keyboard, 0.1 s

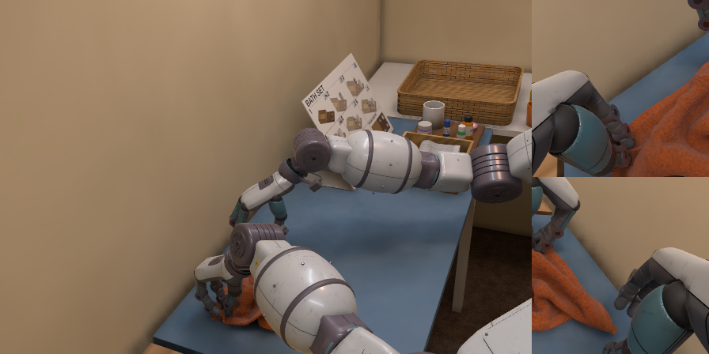R -82 827 1133, -10 99 -2, -99 -11 -7, 47, tips 21 24 153, 30 91 155, 6 91 154. L -165 870 941, -2 100 0, 88 2 -48, 0, tips 21 -46 154, 34 -62 154, 6 -64 155. Camera 1693, -4 50 86, 100 8 0

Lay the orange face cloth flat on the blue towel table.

R> d1 f3 e3 l1 x1
